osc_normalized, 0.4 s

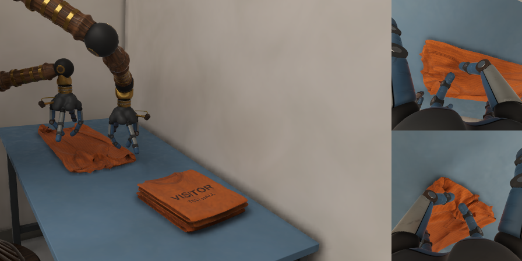R 603 -282 893, 0 0 -100, -99 17 0, 21, tips 0 -21 179, 145 0 158, 0 20 179, -143 0 160. L 406 -139 941, 2 -2 -100, -79 62 -3, 22, tips 0 21 179, 146 0 157, 0 -20 179, -146 0 157. Base. Camera -290 -1683 1489, 66 69 -30, 74 -67 7

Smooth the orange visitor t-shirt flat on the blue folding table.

[0.019, -0.003, -0.047, 0.000, 0.000, 0.000, 0.78, 0.000, 0.000, 0.000, 0.000, 0.000, 0.000, 0.000, 0.000, 0.000, 0.003, 0.000, 0.004, -0.021, -0.317, -0.134, 0.015, 0.017, 0.407, 0.77, 0.000, 0.000, 0.000, 0.000, 0.000, 0.000, 0.000, 0.000, 0.000, 0.000, 0.000, 0.000, 0.000, 0.000, 0.000]
